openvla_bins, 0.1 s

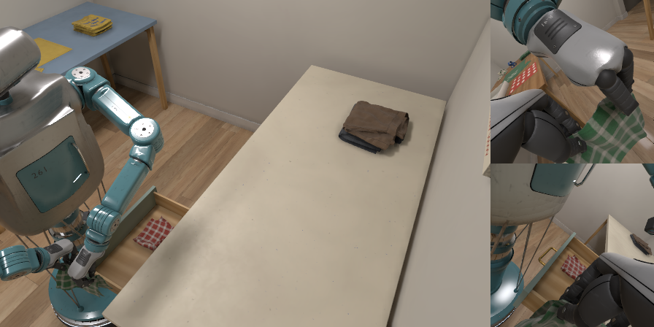R -545 305 1079, -8 67 74, 51 -61 61, 1, tips 14 32 125, 21 47 125, 6 49 126. L -469 343 1053, -8 67 74, 51 -61 61, 0, tips 16 -36 125, 22 -50 125, 4 -46 125. Base. Camera 1852, 0 -71 -71

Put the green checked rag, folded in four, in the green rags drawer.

127 135 134 126 130 126 0 128 128 128 128 128 128 128 128 128 128 133 133 126 130 126 0 128 128 128 128 128 128 128 128 128 128 128 128
